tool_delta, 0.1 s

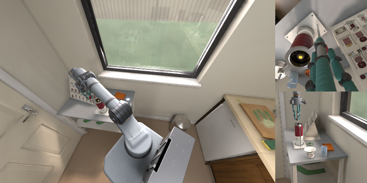R -482 733 577, -1 100 -1, -100 -1 7, 28. Base. Camera 990, 0 75 67, 100 0 0

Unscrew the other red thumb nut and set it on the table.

R501499483500500500491 B500500500
